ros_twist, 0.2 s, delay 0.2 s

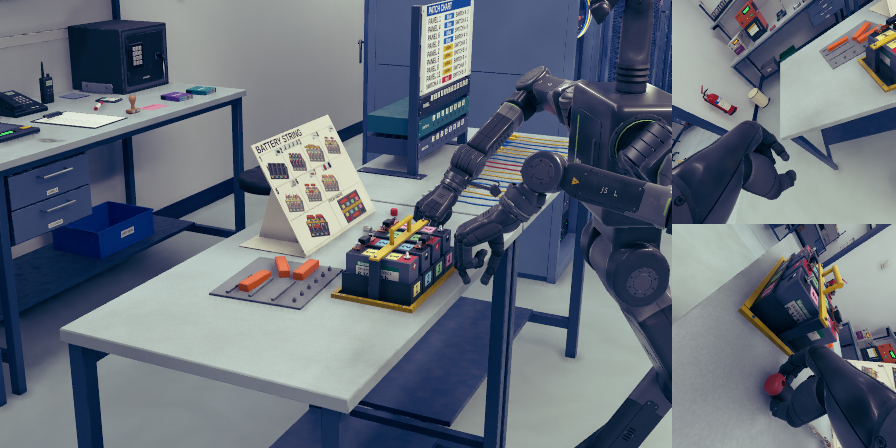R 341 -339 21, 24 -20 -95, 63 78 0, 27, tips 15 24 125, 24 66 126, 6 67 125, -10 42 60, -22 40 54. L 365 371 202, 0 0 -100, -99 17 0, 6, tips 16 -32 124, 16 -62 126, 6 -43 74, -10 -40 66, -22 -39 59. Base. Camera 680 1857 792, -5 -95 -31, -100 5 0

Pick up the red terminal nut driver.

right_twist: {linear: {x: 0.000, y: 0.000, z: 0.000}, angular: {x: 0.00, y: 0.00, z: 0.00}}
right_gripper: {position: 0.027}
right_thumb: {thumb_x: 0.000, thumb_y: -0.030, thumb_z: 0.005}
right_index: {index_x: -0.001, index_y: 0.010, index_z: 0.005}
right_middle: {middle_x: 0.001, middle_y: 0.025, middle_z: 0.005}
right_ring: {ring_x: 0.000, ring_y: 0.000, ring_z: 0.000}
right_little: {little_x: 0.000, little_y: 0.000, little_z: 0.000}
left_twist: {linear: {x: 0.000, y: 0.000, z: 0.000}, angular: {x: 0.00, y: 0.00, z: 0.00}}
left_gripper: {position: 0.006}
left_thumb: {thumb_x: 0.000, thumb_y: 0.000, thumb_z: 0.000}
left_index: {index_x: 0.000, index_y: 0.000, index_z: 0.000}
left_middle: {middle_x: 0.000, middle_y: 0.000, middle_z: 0.000}
left_ring: {ring_x: 0.000, ring_y: 0.000, ring_z: 0.000}
left_little: {little_x: 0.000, little_y: 0.000, little_z: 0.000}
cmd_vel: {linear: {x: 0.000, y: 0.000}, angular: {z: 0.00}}
